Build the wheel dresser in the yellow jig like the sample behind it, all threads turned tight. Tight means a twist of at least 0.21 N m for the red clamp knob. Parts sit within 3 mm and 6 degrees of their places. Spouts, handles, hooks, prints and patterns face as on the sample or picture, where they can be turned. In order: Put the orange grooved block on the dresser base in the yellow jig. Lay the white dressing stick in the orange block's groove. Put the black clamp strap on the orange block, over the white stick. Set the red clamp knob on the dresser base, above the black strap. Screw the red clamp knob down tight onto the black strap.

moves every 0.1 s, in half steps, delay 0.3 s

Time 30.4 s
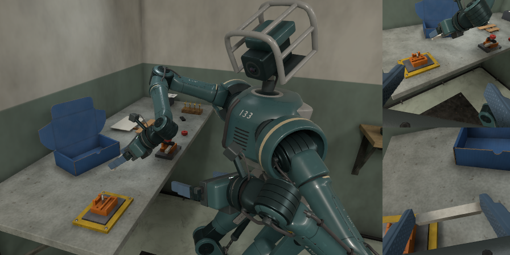C523 R440617442422562513515499599088e473561506 L505589376442533574581513557110e593621336

R498498485500496500500
hold
hold
hold
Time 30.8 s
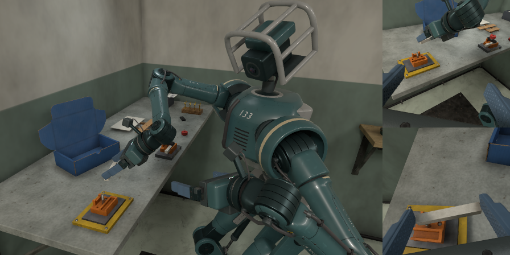C523 R439615427421562504504500600088e474562498 L505589376442533574581513557110e593621336

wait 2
B500501499
B500504497
B500510493
B500516490
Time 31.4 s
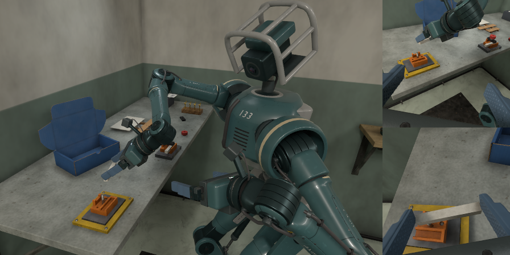C523 R439615427421562503504500600088e474562498 L505589376442533574581513557110e593621336

B499521486
B499524483
B500528481
B500532479
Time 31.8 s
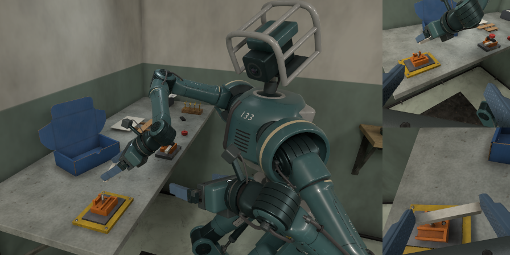C523 R439615425421562505506500600088e476562496 L504589373444533576582513556110e591621331

B500535477
B500536476
B500536475
B500537475
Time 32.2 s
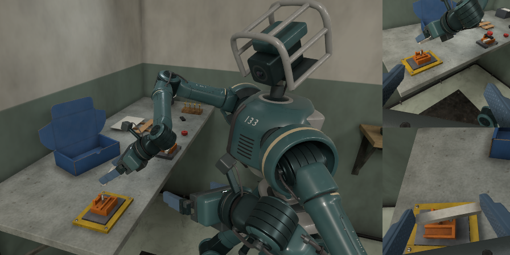C523 R440615421422562509512500599088e480562489 L502589365448533579585513550110e586621319

B500536475
B499535476
B499533478
B500530480
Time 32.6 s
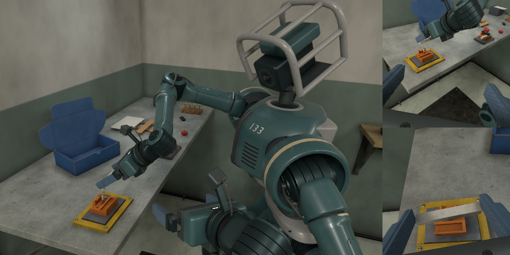C523 R440615415423562515519500598088e486562480 L498589355454533582589513544110e579621303

B500526482
B500522485
B500518488
B500513491
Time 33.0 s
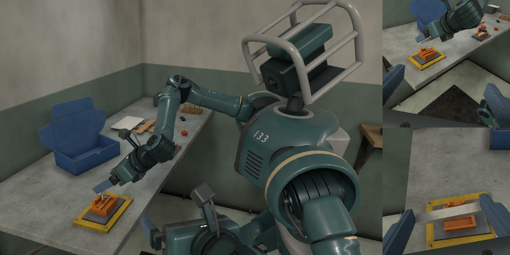C523 R441615410424562520526500597088e490562472 L494589346460533585592513538110e571621289

B500508495
hold
hold
hold
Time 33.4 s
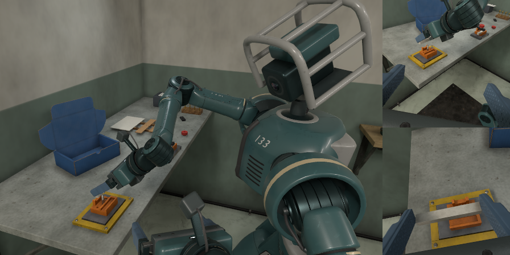C523 R440615408425562523529500596088e492562467 L492589342463533587593513535110e566621281

hold
hold
R499508502
R497518505
R492528509
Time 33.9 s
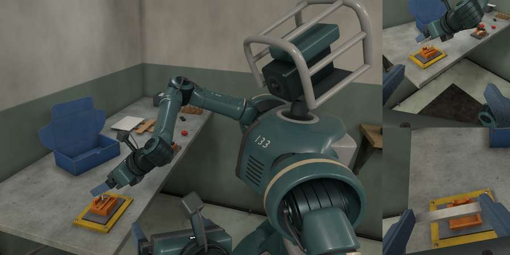C523 R440615407425562523529500596088e493562467 L492589342463533587593513535110e566621280

R491534511
R492532509
R496524507
hold
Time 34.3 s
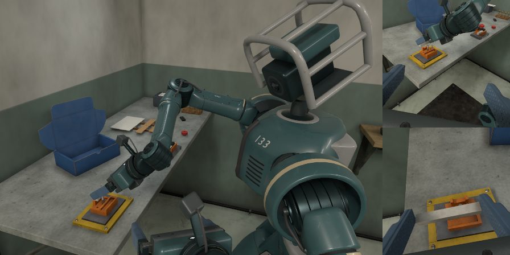C523 R439620409425562523529500596088e492564467 L492589342463533587593513535110e566621280

R500504500
hold
hold
R499504494
